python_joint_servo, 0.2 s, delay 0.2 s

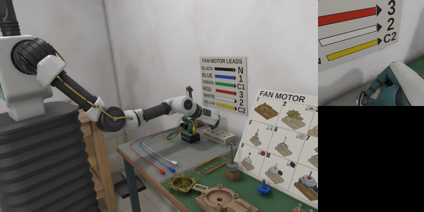R joints 28 18 63 6 -40 67, 649 -409 67, 55 35 -76, 55 -84 1, 0, tips 19 38 125, 17 54 125, 7 44 66, -10 41 59, -22 40 54. Torso joints 430. Base. Camera -238 -1082 480, 62 74 -26, 74 -66 -12
arm.servo_j([0.494, 0.314, 1.101, 0.098, -0.694, 1.172])
arm.gripper.move(0.000)
arm.move_thumb(0.019, 0.038, 0.125)
arm.move_index(0.017, 0.054, 0.125)
arm.move_middle(0.007, 0.044, 0.066)
arm.move_ring(-0.010, 0.041, 0.059)
arm.move_little(-0.022, 0.040, 0.054)
torso.move(0.430)
base.move(0.000, 0.000, 0.000)

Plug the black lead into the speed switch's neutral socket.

arm.servo_j([0.483, 0.323, 1.146, 0.101, -0.748, 1.163])
arm.move_thumb(0.019, 0.036, 0.125)
arm.move_index(0.017, 0.055, 0.125)
arm.move_ring(-0.010, 0.042, 0.060)
arm.move_little(-0.021, 0.040, 0.054)
